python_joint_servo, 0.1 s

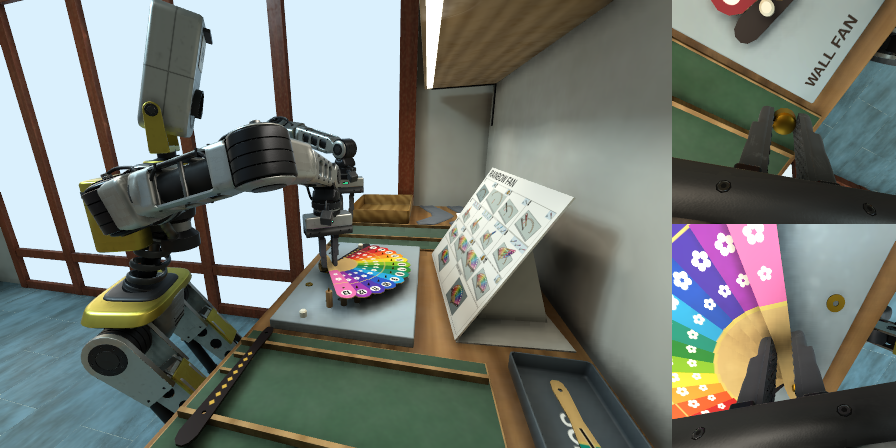R joints 107 25 -108 104 -77 77 -26, 410 -67 890, 0 0 -100, -98 -18 0, 15. L joints 123 36 -126 92 116 -75 131, 482 198 938, 0 0 -100, -100 6 0, 20. Torso joints 332. Base. Camera 389 -778 1186, 6 96 -27, 100 -7 -4
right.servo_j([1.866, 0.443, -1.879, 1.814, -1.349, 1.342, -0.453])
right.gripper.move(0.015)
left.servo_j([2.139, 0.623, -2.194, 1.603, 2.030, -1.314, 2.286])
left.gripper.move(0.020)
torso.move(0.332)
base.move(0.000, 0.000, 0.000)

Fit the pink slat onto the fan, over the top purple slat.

right.servo_j([1.861, 0.442, -1.883, 1.814, -1.356, 1.338, -0.451])
right.gripper.move(0.000)
left.gripper.move(0.000)
